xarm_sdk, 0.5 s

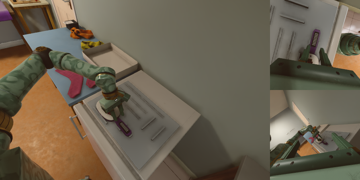R 385 -197 335, 31 95 -5, 87 -30 -39, 110. L 442 224 82, 8 -37 -93, -98 -22 0, 32. Camera 300 -51 613, 42 53 -74, 84 -54 10
right.set_servo_cartesian([384.7, -196.9, 334.5, -97.6, -67.0, -11.0])
right.set_gripper_position(850)
left.set_servo_cartesian([442.1, 224.4, 81.5, 179.9, -21.9, -77.4])
left.set_gripper_position(250)

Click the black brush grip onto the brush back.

right.set_servo_cartesian([383.9, -195.6, 335.2, -97.9, -67.1, -10.7])
left.set_servo_cartesian([409.4, 305.9, 132.3, 179.8, -25.1, -68.4])
left.set_gripper_position(850)
